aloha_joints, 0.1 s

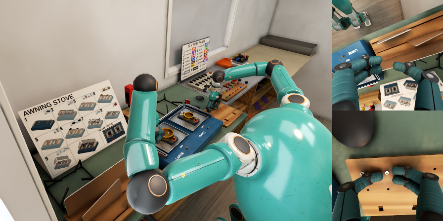R joints 117 77 -92 104 -83 75 -47, 526 -257 13, 1 0 -100, 14 -99 0, 16, tips 0 -17 129, 12 16 130, -12 17 131. L joints 144 120 -83 125 -62 110 115, 331 391 224, 0 0 -100, 25 97 0, 20, tips 0 19 129, 12 -18 131, -12 -18 131. Torso joints 345. Base. Camera -137 725 752, 62 -56 -55, -64 -76 5
[2.516, 2.090, -1.449, 2.181, -1.080, 1.915, 2.011, 0.16, 0.000, 0.019, 0.129, 0.012, -0.018, 0.131, -0.012, -0.018, 0.131, 2.048, 1.346, -1.611, 1.812, -1.442, 1.306, -0.823, 0.13, 0.000, -0.017, 0.129, 0.012, 0.016, 0.130, -0.012, 0.017, 0.131, 0.345, 0.000, 0.000, 0.000]

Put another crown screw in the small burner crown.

[2.516, 2.090, -1.449, 2.181, -1.080, 1.915, 2.011, 0.16, 0.000, 0.019, 0.129, 0.012, -0.019, 0.131, -0.012, -0.019, 0.131, 2.047, 1.347, -1.611, 1.813, -1.442, 1.306, -0.822, 0.12, 0.000, -0.015, 0.129, 0.012, 0.013, 0.130, -0.012, 0.014, 0.130, 0.345, 0.000, 0.000, 0.000]
